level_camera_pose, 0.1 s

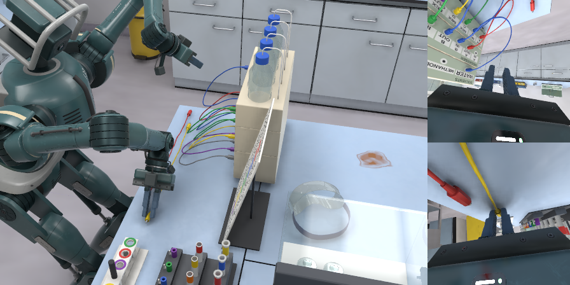R -186 1030 934, -15 71 -69, 98 0 -22, 12. L -57 787 1364, 55 70 45, -62 -1 78, 19. Base. Camera 1048, 0 64 77, 100 0 0
R454757483485571431598500478012 L486697591555570545438499578019 B500500500

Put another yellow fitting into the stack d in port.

R454753483487571431598500481000
